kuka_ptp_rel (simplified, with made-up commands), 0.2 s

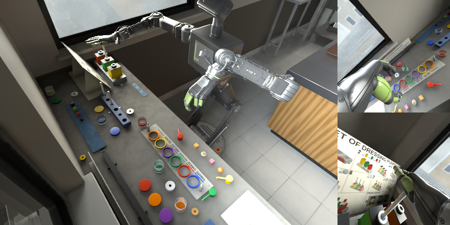R joints 88 84 -89 99 31 -54 71, 544 -567 205, 38 -27 -88, 73 -50 47, 28, tips 56 104 75, 27 141 101, 4 154 102, -17 145 97, -40 123 85. L joints 140 72 -106 113 93 -86 40, 425 328 348, -1 0 -100, -100 0 1, 58, tips 15 -11 124, 24 -83 125, 7 -83 125, -10 -40 66, -22 -39 60. Torso joints 457. Base. Camera 872 785 962, -38 -57 -73, -83 55 1

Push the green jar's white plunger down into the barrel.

R: PTP_REL {A1 -0.59, A2 -0.67, A3 -0.22, A4 -1.59, A5 -0.33, A6 1.18, A7 0.24}
R: GRIP(28.5)
L: GRIP(57.8)
